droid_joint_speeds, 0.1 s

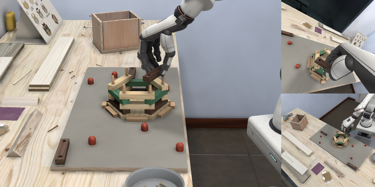R joints 11 -18 125 -39 50 31, 505 -131 175, 1 0 -100, 76 -65 0, 21, tips 22 47 175, 29 90 177, 6 89 177, -18 88 172, -39 89 155. Torso joints 326. Base. Camera 829 1246 736, -18 -89 -42, -98 20 -1

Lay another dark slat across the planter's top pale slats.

[0.25, 0.03, 0.04, 0.38, -0.20, -0.50, 0.96, 0.000, 0.000, 0.000, 0.000, 0.000, 0.000, 0.000, 0.000, 0.000, 0.000, 0.000, 0.000, 0.000, 0.000, 0.000, 0.000, 0.000, 0.000, 0.00]
